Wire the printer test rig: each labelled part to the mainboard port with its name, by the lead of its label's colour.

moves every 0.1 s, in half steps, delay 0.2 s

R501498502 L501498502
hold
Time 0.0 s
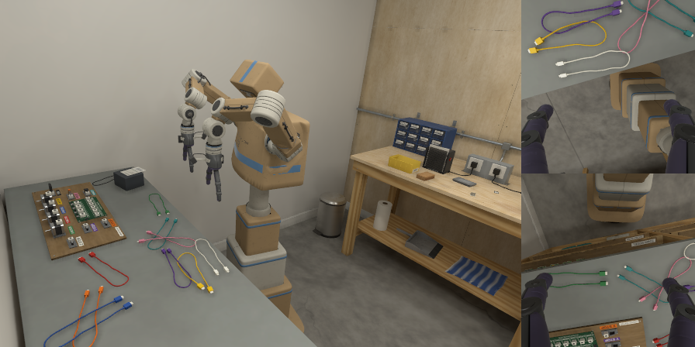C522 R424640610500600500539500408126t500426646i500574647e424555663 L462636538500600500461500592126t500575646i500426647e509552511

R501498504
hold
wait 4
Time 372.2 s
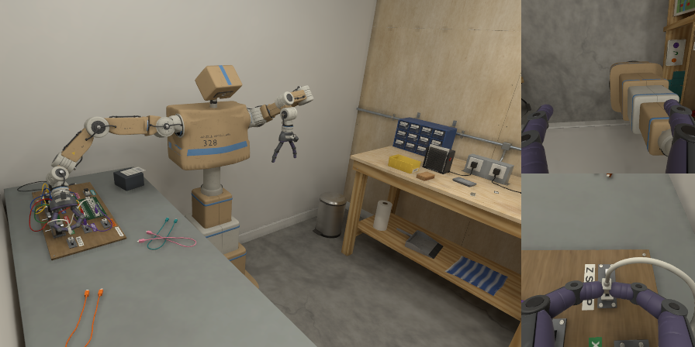C522 R323688533538573444417500444004t500488630i500509631e326603609 L539648671500600500419500441126t500575646i500426647e562573719

R499502504
R499514504501500502500
R499520504
R499516504
R499508504
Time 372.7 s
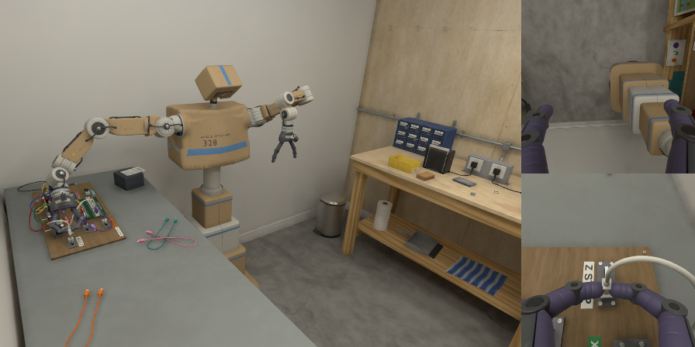C522 R323691533538574444417500444004t500488630i500509631e326605609 L539648671500600500419500441126t500575646i500426647e562573719

R499502504
R501502502
R501502502
R501502502500500500500
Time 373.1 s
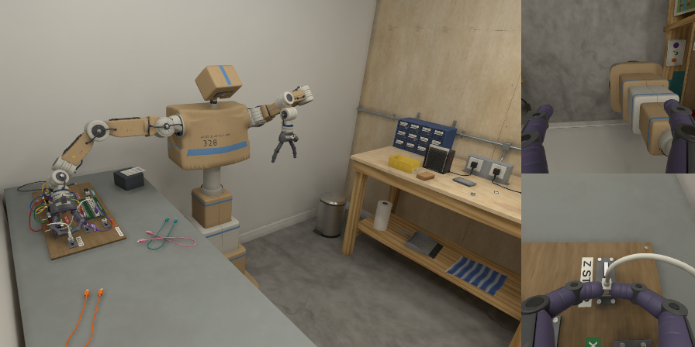C522 R322692533538574444417500444004t500488630i500509631e327606608 L539648671500600500419500441126t500575646i500426647e562573719

R501504504
R501506504502500500500
R501508502
R501510502504500501500
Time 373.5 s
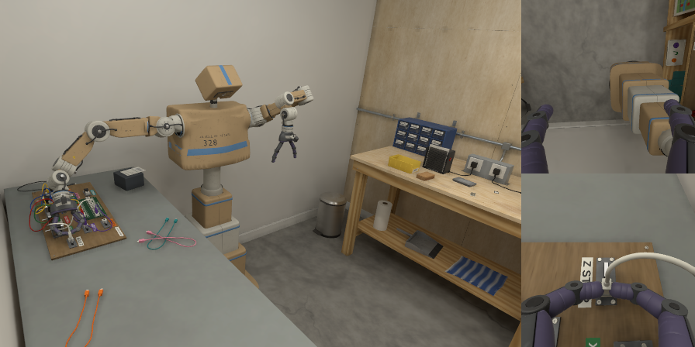C522 R323693533537574444417499444004t500488629i500509630e327607608 L539648671500600500419500441126t500575646i500426647e562573719

R501512504505500503500
R501512504t500514493
hold
hold
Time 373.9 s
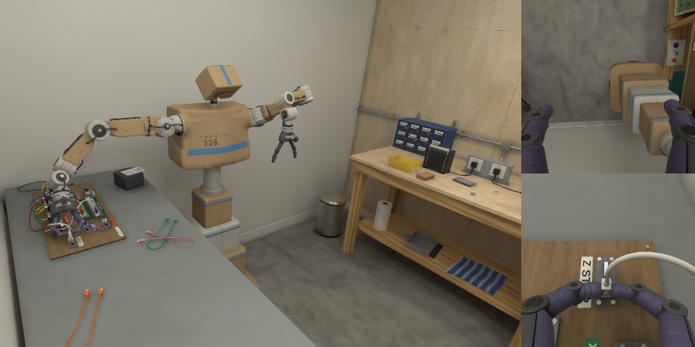C522 R323693533536576446417499444004t500487629i500508629e327606608 L540648671500600500419500441126t500575646i500426647e562573719

hold
R501514504504500501500
R501516504
R501518504506500501500
R501520504506500501500t500516490i500477483
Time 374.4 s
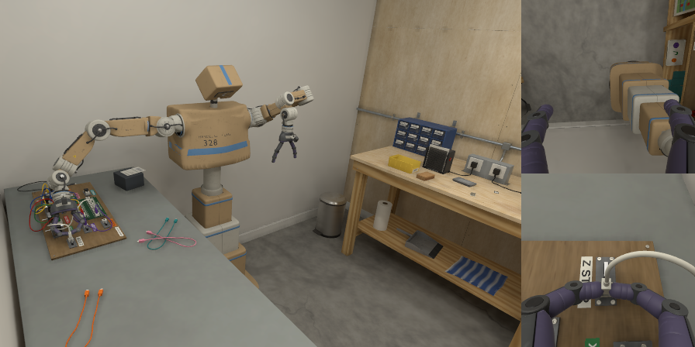C522 R323693533536577446417499444005t500487629i500509629e327606608 L540648671500600500419500441126t500575646i500426647e562573719

R503514503506500501500
R503512505
R503514505505500503500
R503516505
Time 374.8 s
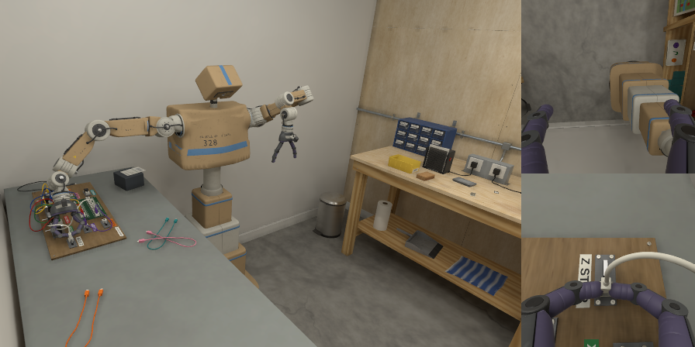C522 R323695532535579449417500444005t500487630i500508629e327606607 L539648671500600500419500441126t500575646i500426647e562573719

hold
hold
R501506504t500509495i500487493
R501502504t500499500i500499500
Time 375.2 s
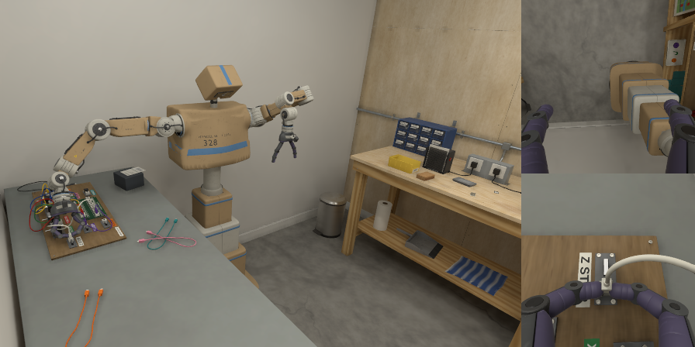C522 R323695532533580450417499444005t500487630i500509629e327606607 L539648671500600500419500441126t500575646i500426647e562573718

R501500502t500498500i500502500
R501500504t500495500i500504500
R498496508t500491500i500511500
R494488515t500491501i500511501
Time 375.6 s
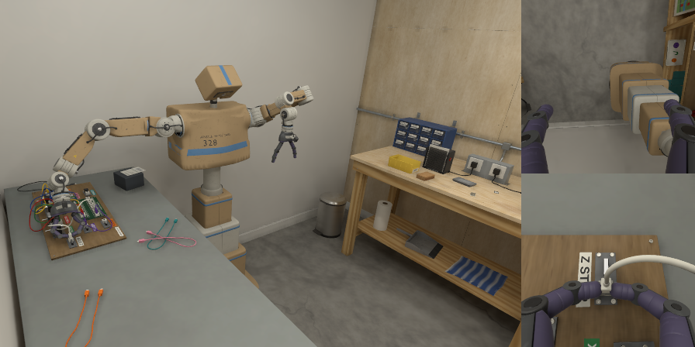C522 R323696532534580451417500444009t500485630i500511629e327606607 L539648670500600500419500441126t500575646i500426647e562573719

R488478522t500496500i500508501
R485474525500500500500t500501500i500503501
R491482518t500502500
R498490510
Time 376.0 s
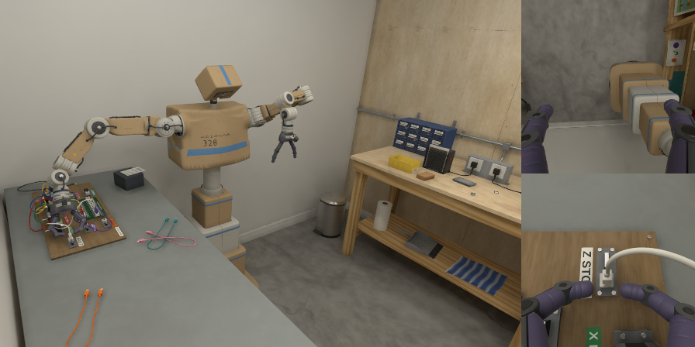C522 R320693536533580450417500444026t500478630i500520630e327602609 L539648671500600500419500441126t500575646i500426647e562573719

hold
hold
R496488507
R495478511 L501498504
R491460518
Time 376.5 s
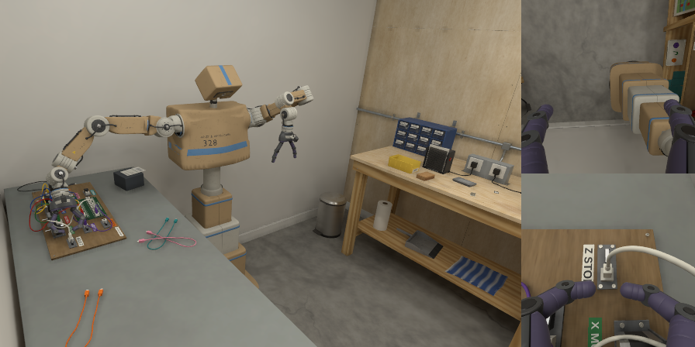C522 R320692537534580451417500444025t500479630i500520631e327601609 L539648671500600500419500441126t500575646i500426647e562573719

R488444524
R485428525
R486416523
R489402520
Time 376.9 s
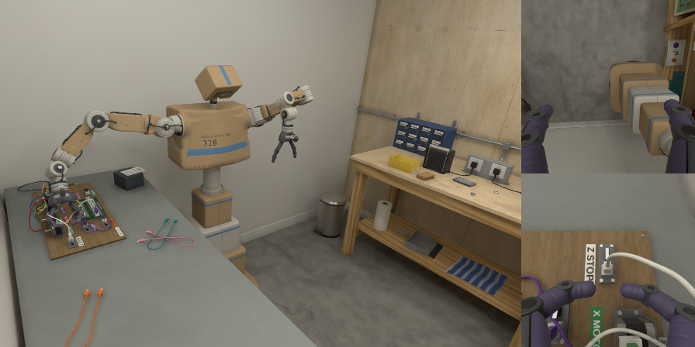C522 R318684540533580450417500444025t500479630i500520631e327592612 L539648671500600500419500441126t500575646i500426647e562573719

R492394517i500501500
R491390512498500500500
R491392510
R492414506i500505501
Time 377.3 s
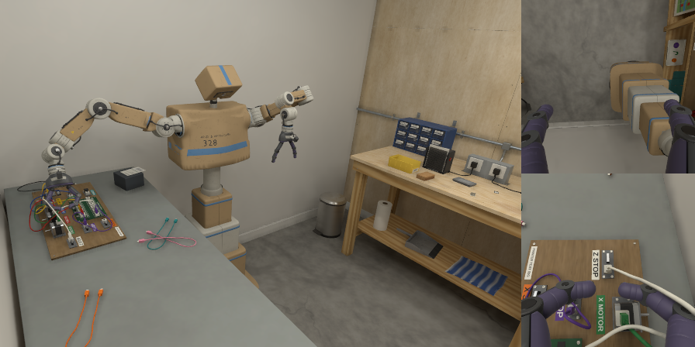C522 R316665543533580451417500444022t500479630i500518630e329579618 L539648670500600500419500441126t500575646i500426647e562573719

R488434505i500509502
R499472506i500503501
R501490502
Ri500499500
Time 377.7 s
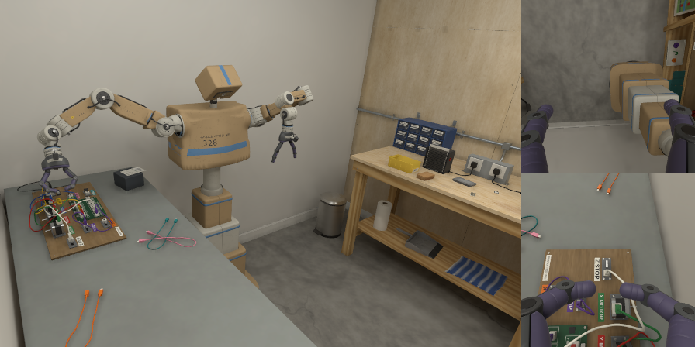C522 R315650545534580450417500444026t500479630i500521631e330573622 L539648671500600500419500441126t500575646i500426647e562573719

hold
hold
B502500500
B505500500
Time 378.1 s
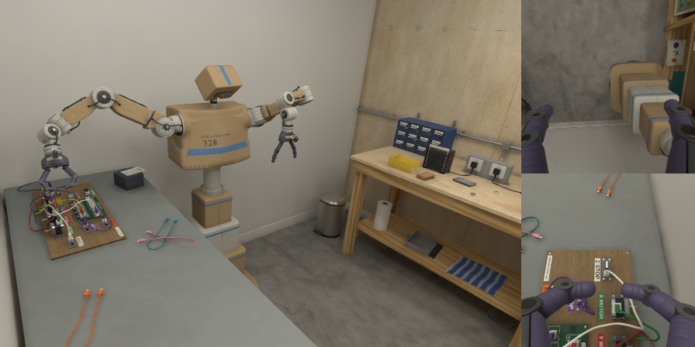C522 R315650545534580450417500444025t500479630i500521631e330573622 L539648671500600500419500441126t500575646i500426647e562573719

B508500500
B512500500
B515500500
B519500500
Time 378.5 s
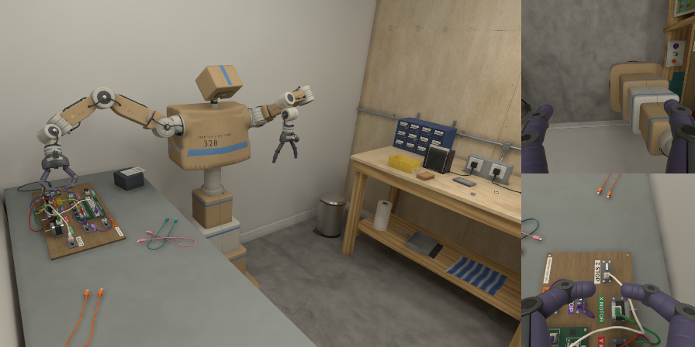C522 R317650542534580450417500444025t500479630i500521631e332573619 L541648668500600500419500441126t500575646i500426647e564573716

B522500500
B526500500
B528500500
R500496502 B532500500
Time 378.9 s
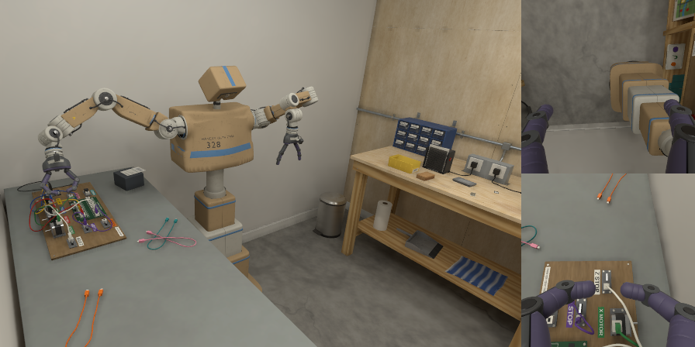C522 R322650535534580450417500444025t500479630i500521631e337573612 L546648661500600500419500441126t500575646i500426647e569573709

B534500500
B538500501
B540500501
B543500500
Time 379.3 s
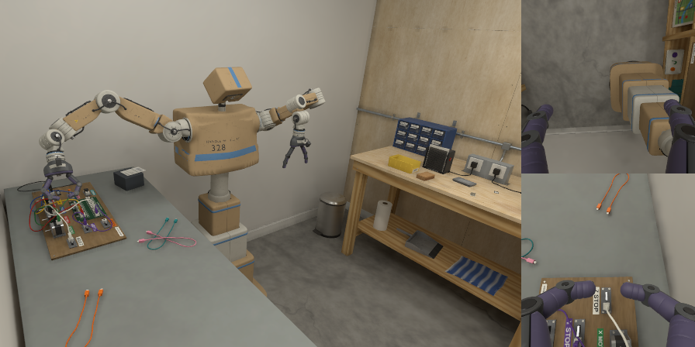C522 R330650523534580450417500444025t500479630i500521631e346573600 L555648650500600500419500441126t500575646i500426647e577573698

B544500500
B547500500
B548500500
B550500500
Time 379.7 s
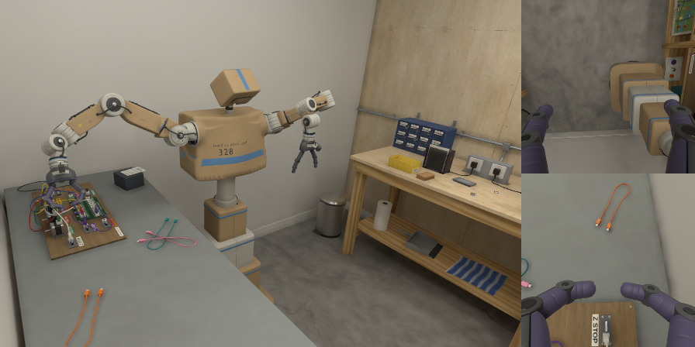C522 R341650508534580450417500444025t500479630i500521631e357573585 L566648635500600500419500441126t500575646i500426647e588573683

B551500500
B552500500
B554501501
B554501501
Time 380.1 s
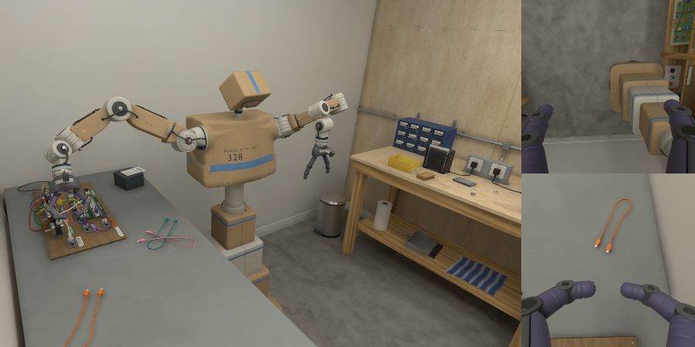C522 R354650491534580450417500444025t500479630i500521631e369573568 L578648617500600500419500441126t500575646i500426647e601573666

B554500500
B556500500
B556500500
B555500500
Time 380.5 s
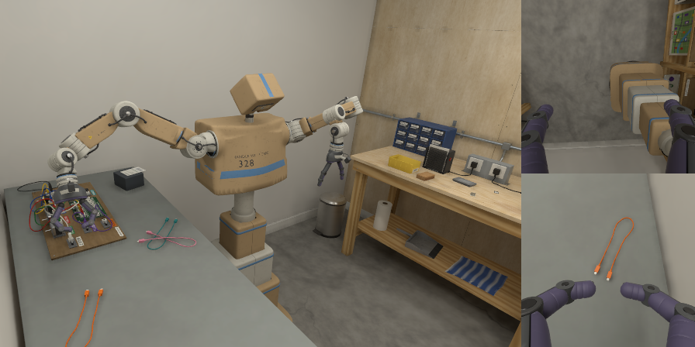C522 R368650472534580450417500444025t500479630i500521631e383573549 L592648599500600500419500441126t500575646i500426647e614573647

B555500500
B555500500
B554500500
B551500501
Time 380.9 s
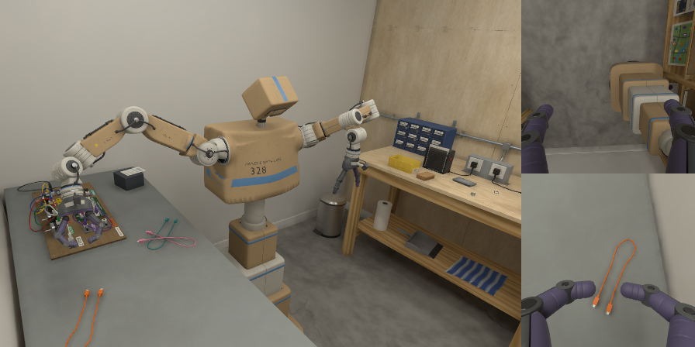C522 R381650454534580450417500444025t500479630i500521631e396573531 L605648581500600500419500441126t500575646i500426647e628573629

B552500501
B550500500
B548500500
B546500500
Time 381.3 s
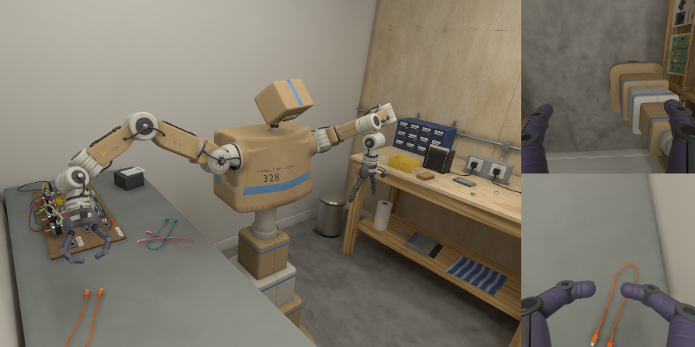C522 R394650436534580450418500443025t500479630i500521631e409573514 L618648563500600500419500441126t500575646i500426647e641573612

B543500500
B540500500
B538500500
B536500500
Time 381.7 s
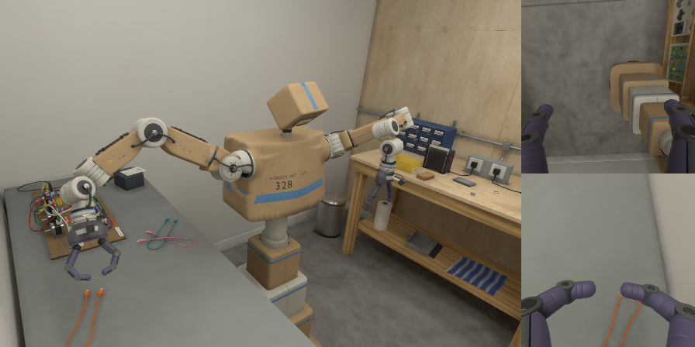C522 R405650421534580450418500443025t500479630i500521631e420573499 L629648549500600500419500441126t500575646i500426647e651573597

B534500500
B530500501
B527500501
B524500500
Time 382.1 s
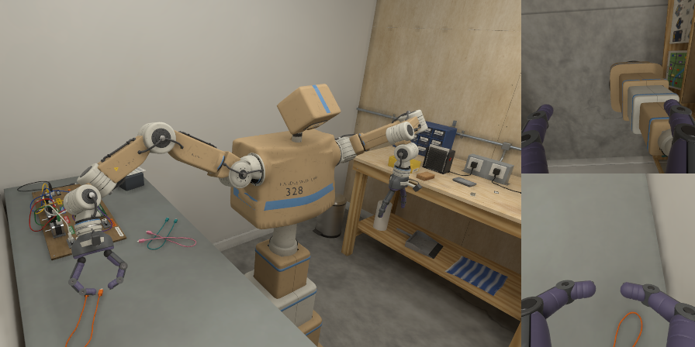C522 R414650410534580450418500443025t500479630i500521631e428573487 L638648537500600500420500441126t500575646i500426647e660573586

B521500500
B518500500
B514500500
B511500500
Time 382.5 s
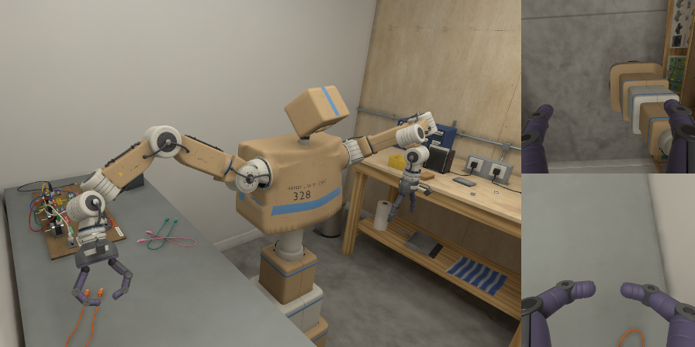C522 R419650403534580450418500443025t500479630i500521631e434573480 L643648530500600500420500441126t500575646i500426647e665573579

B507500500
hold
hold
R495500511502502500500
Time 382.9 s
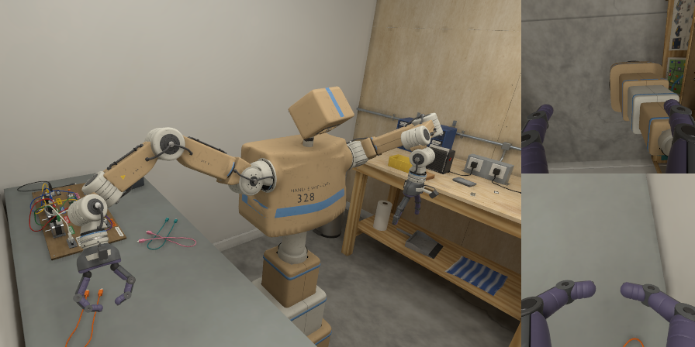C522 R421650400534580450418500443025t500479630i500521631e436573477 L645648527500600500420500441126t500575646i500426647e667573576

R489506518507502504500
R480516532515504508500
R468524546520508509500
R458534562526512513500
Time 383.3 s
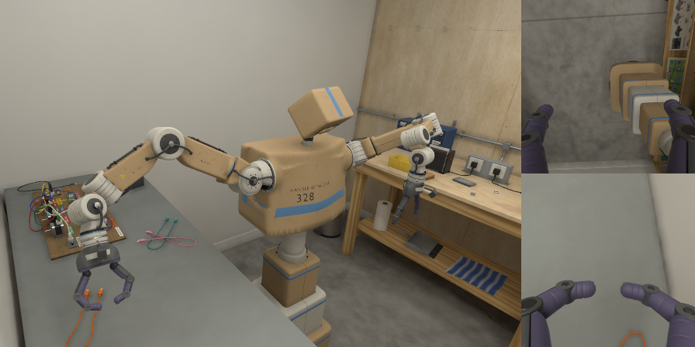C522 R418652403531583454417501445025t500479630i500521631e437573477 L645648528500600500420500441126t500575646i500426647e667573576

R451542574531514516500
R447546582535514517500
R444548585535516517500
R443548587535516517500
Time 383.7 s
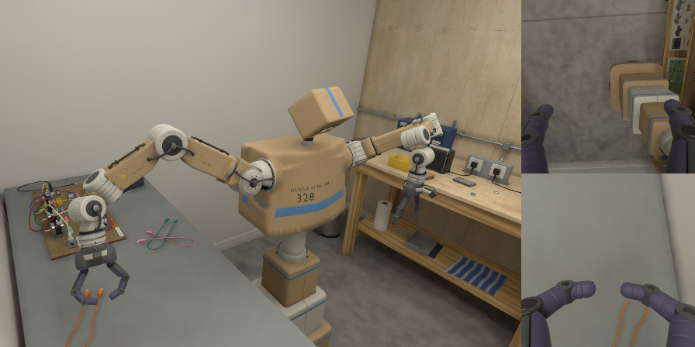C522 R408661418519594470412503453025t500479630i500521631e439571474 L645648528500600500420500441126t500575646i500426647e667573576

R445548587533516516500
R447548590533516516500
R451548591533516516500
R451546591531514516500
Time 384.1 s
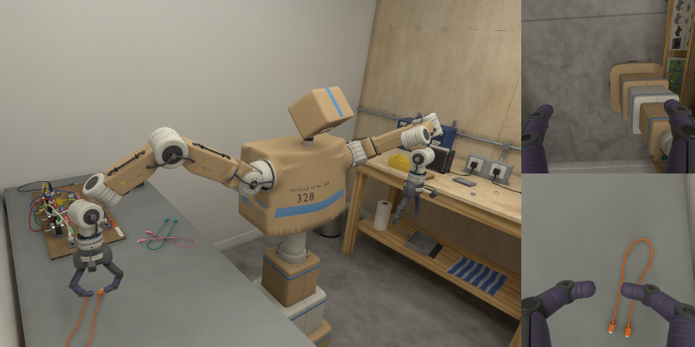C522 R396672436505600492407502464025t500479630i500521631e440575468 L645648528500600500420500441126t500575646i500426647e667573576

R452546595529514515500
R452546593527512517500
R457546588525512516500
R467544568519508513500
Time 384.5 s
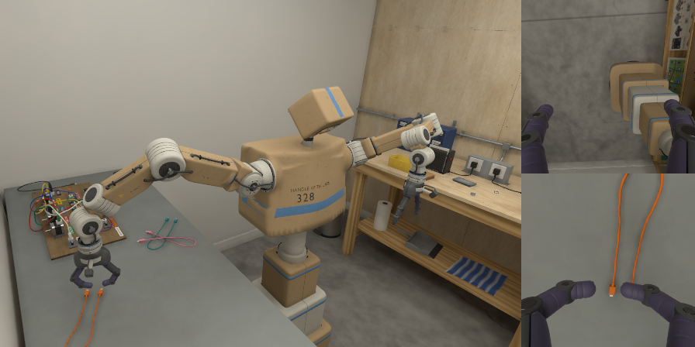C522 R385683456495599513403498474025t500479630i500521631e439583464 L645648528500600500420500441126t500575646i500426647e667573576

R477542552514506510500
R488534530507504506500
R495522513503502503500
R499510504
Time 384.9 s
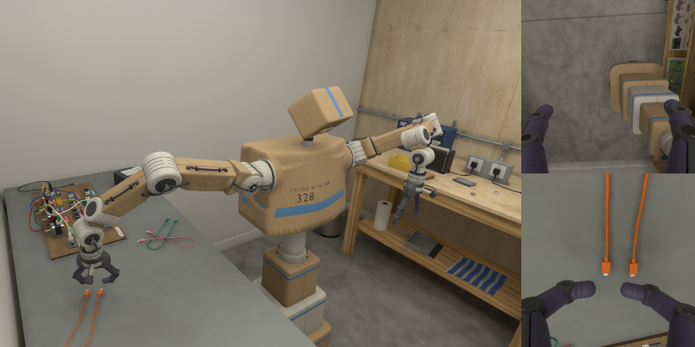C522 R380692467489596524402494479025t500479630i500521631e437591462 L645648528500600500420500441126t500575646i500426647e667573576

hold
hold
hold
hold
R504520499502500507500
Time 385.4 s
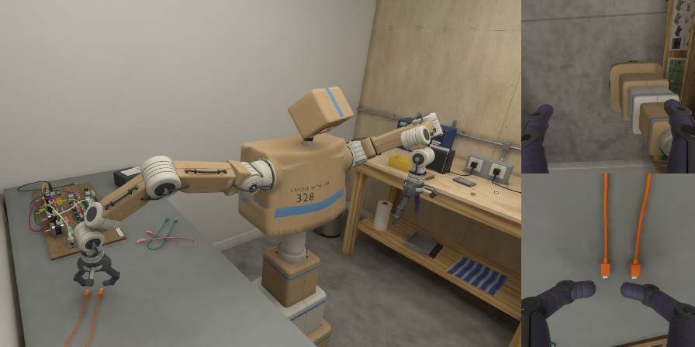C522 R380694467489596525403494479025t500479630i500521631e436592462 L645648528500600500420500441126t500575646i500426647e667573576

R509540498505500514500
R508540502505500512500
R503524503
R501512502
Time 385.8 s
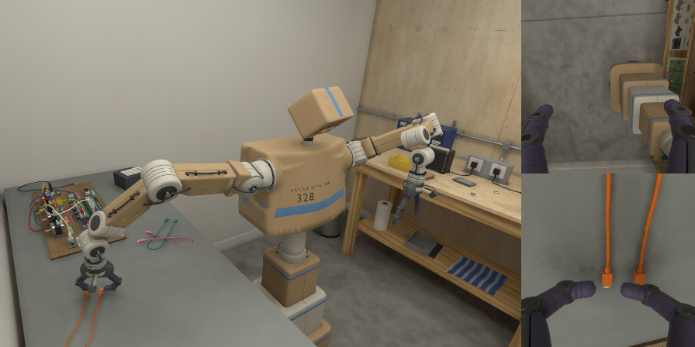C522 R381700467483595527403488479025t500479630i500521631e438596460 L645648527500600500420500441126t500575646i500426647e667573576

R501504502
R505500503499500496500
R511498505500500492500
R513498505502500490500
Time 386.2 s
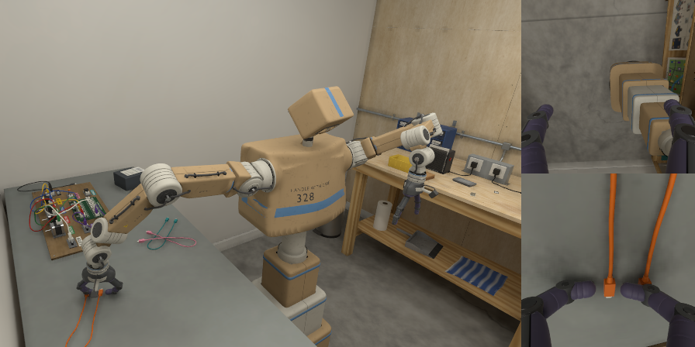C522 R381702467483595527403489478025t500479630i500521631e437597460 L645648528500600500420500441126t500575646i500426647e667573576

R511498505503500488500
R513498505503500488500
R513498505500500490500
hold
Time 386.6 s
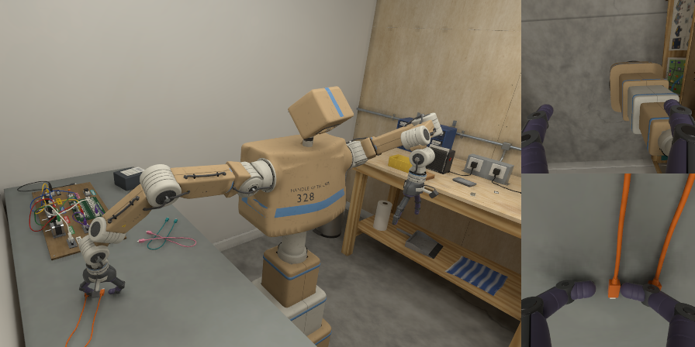C522 R384702467491595529402497478025t500479630i500521631e436598460 L645648528500600500420500441126t500575646i500426647e667573576

R503498503500500498500
hold
hold
R499496504t500505500i500495500
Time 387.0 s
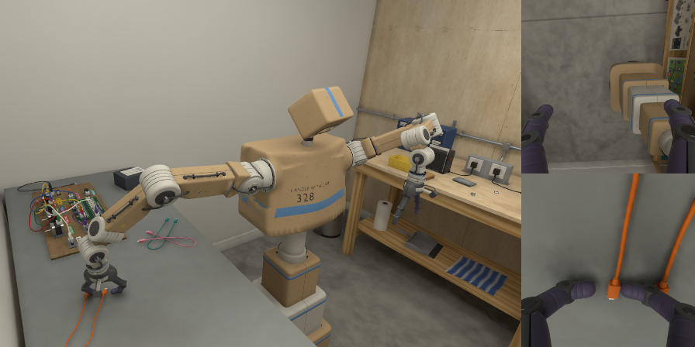C522 R385702467493595530402500478025t500479630i500521631e436599461 L645648528500600500420500441126t500575646i500426647e667573576

hold
Ri500495500
Rt500503500i500495500
Ri500495500
Rt500503500i500495500
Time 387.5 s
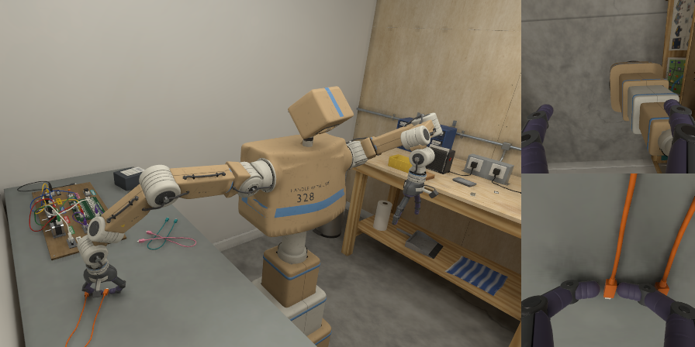C522 R385702468493595530402500478015t500484630i500516631e436599461 L645648528500600500420500441126t500575646i500426647e667573576

Rt500503500i500494500
Rt500499499i500499499
Rt500505496i500490493
R501498502t500512492i500481486
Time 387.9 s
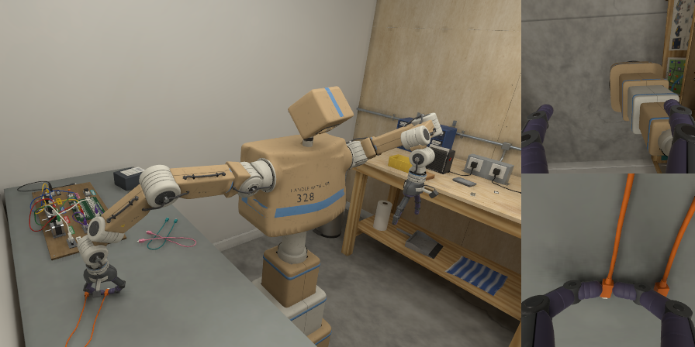C522 R385702468493595530402500478009t500486631i500512632e436598461 L645648528500600500420500441126t500575646i500426647e667573576

Rt500516489i500477482
Rt500515490i500478484
Rt500516490i500476483
Ri500476484
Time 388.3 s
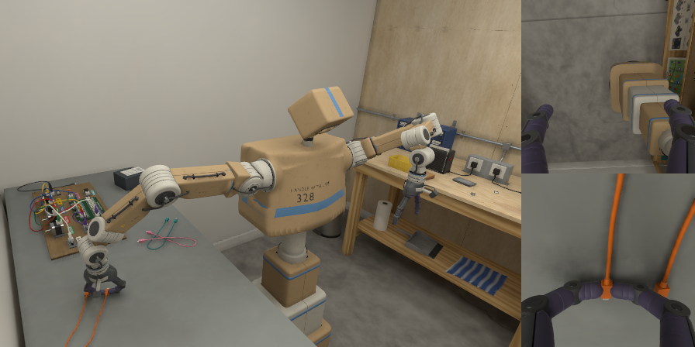C522 R385702467493595530402500478006t500487629i500510629e436599461 L645648528500600500420500441126t500575646i500426647e667573576

hold
R500494502
R501486502
R501474502
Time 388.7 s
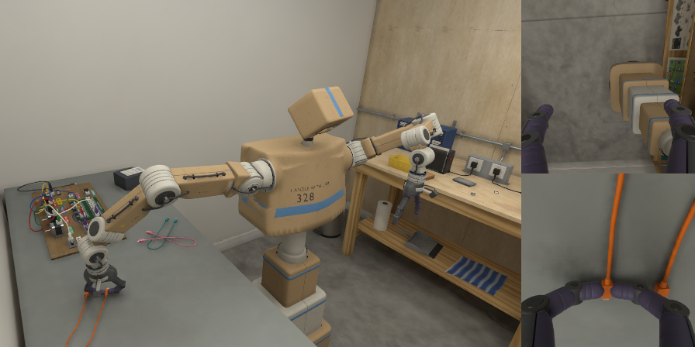C522 R385702467493595530402500478005t500488629i500510630e436598461 L645648528500600500420500441126t500575646i500426647e667573576

R499452504502504499500
R500430502504506499500
R498406500506510500500
R498394500511514499500
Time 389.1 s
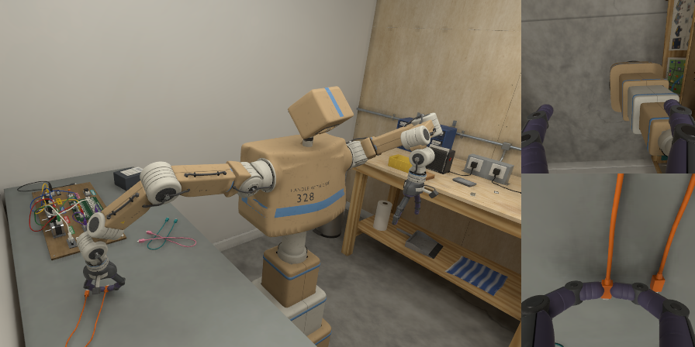C522 R385696468494595531402500480005t500488629i500510630e438593460 L645648528500600500420500441126t500575646i500426647e667573576

R500384502511516499500
R501380504513518499500
R502378507511520499500
R506380510511520499500
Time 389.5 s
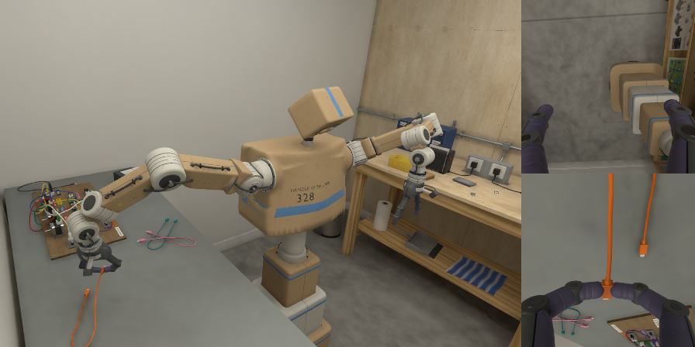C522 R385674467497593537401501489006t500488629i500510630e442582461 L645648528500600500420500441126t500575646i500426647e667573576

R509378513508520500500
R511380513508520500500
R515380516506522500500
R518382517506522500500
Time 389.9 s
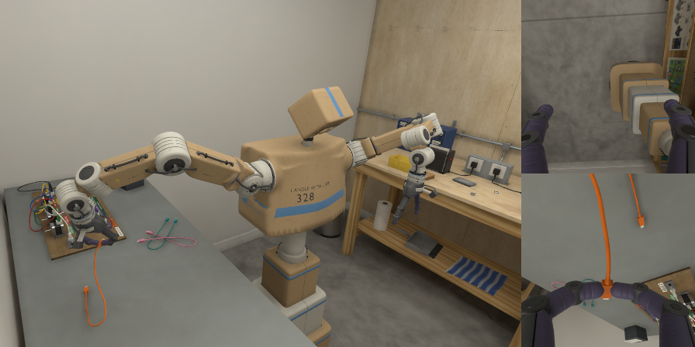C522 R386649469503590543400502504006t500487629i500510630e445572465 L645648528500600500420500441126t500575646i500426647e667573576

R520388519506520500500
R522392518504520499500i500476482e514476512
R520408517504516501500e510482509
R517422513502514500500e506488508
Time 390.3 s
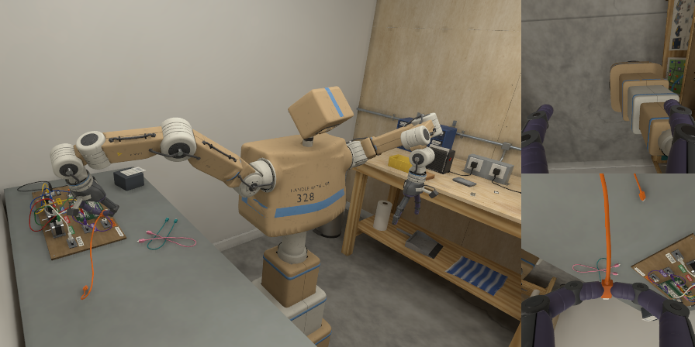C522 R390625472509588546402501519006t500487629i500510631e448565469 L645648528500600500420500441126t500575646i500426647e667573576

R512442511e500494506
R506464508502504500500e499496504
R503482505e498500500
hold
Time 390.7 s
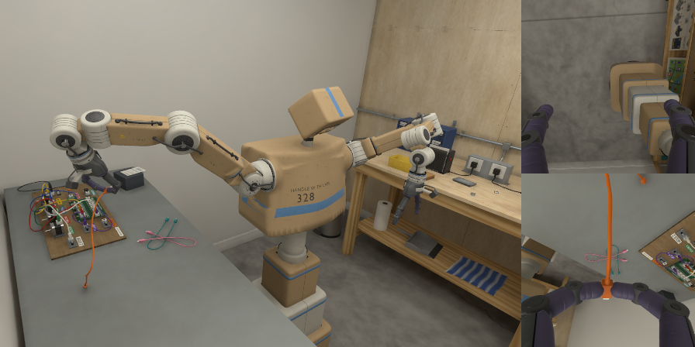C522 R393610474513588546404500527006t500487629i500510631e449562471 L645648528500600500420500441126t500575646i500426647e667573576

hold
hold
R501496504 L501496504
R501486504e494490507 L501488504e500490498
